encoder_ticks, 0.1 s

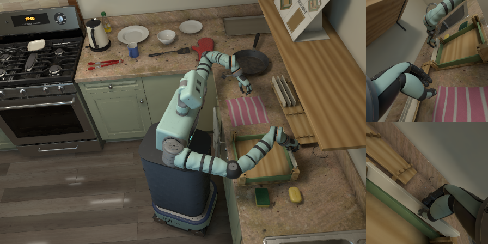R joints 94 23 -60 67 78 -82 69, 639 61 1017, 6 5 -100, 94 33 7, 3, tips 14 29 105, 21 44 106, 4 46 105. L joints -23 87 71 139 128 -88 50, 325 316 1127, 14 -5 -99, -92 37 -15, 15, tips 13 -26 104, 18 -53 105, 4 -53 106. Torso joints 221. Base. Camera 508 -1023 2421, -27 60 -76, 94 34 -7
3116,2308,1370,2811,2938,1119,2828,3,14,29,105,21,44,106,4,46,105,1782,3034,2856,3631,3507,1050,2617,15,13,-26,104,18,-53,105,4,-53,106,221,0,0,2048

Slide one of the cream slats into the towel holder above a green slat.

3113,2311,1376,2813,2942,1125,2819,0,15,44,99,17,31,100,3,42,103,1782,3034,2856,3632,3506,1050,2617,15,13,-26,104,18,-53,106,4,-53,106,221,0,0,2048
